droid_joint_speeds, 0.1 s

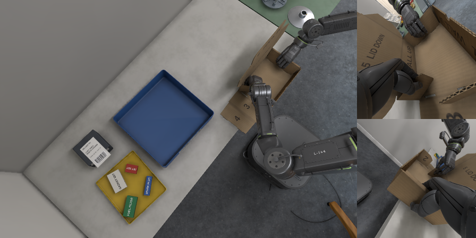R joints 34 42 -63 95 82 -51 -58, 418 -93 867, 3 7 -100, 1 100 7, 12, tips 14 31 102, 18 55 104, 3 56 103, -10 56 102, -23 58 92. L joints 39 47 -69 101 61 -41 -25, 466 129 888, 14 5 -99, -36 93 0, 0, tips 13 -34 103, 17 -44 106, 3 -42 103, -10 -40 100, -22 -39 91. Torso joints 850. Base. Camera 438 705 1986, 17 -20 -96, -76 -65 1

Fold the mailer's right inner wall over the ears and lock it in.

[0.00, 0.00, 0.00, 0.00, 0.00, 0.00, 0.00, 1.00, 0.000, 0.000, 0.000, 0.000, 0.000, 0.000, 0.000, 0.000, 0.000, -0.003, -0.012, -0.011, 0.000, 0.000, 0.000, 0.00, 0.00, 0.00, 0.00, 0.00, 0.00, 0.00, 1.00, 0.000, 0.000, 0.000, 0.000, 0.000, 0.000, 0.001, 0.015, -0.006, 0.000, 0.000, 0.000, 0.000, 0.000, 0.000, 0.000, 0.000, 0.000, 0.00]
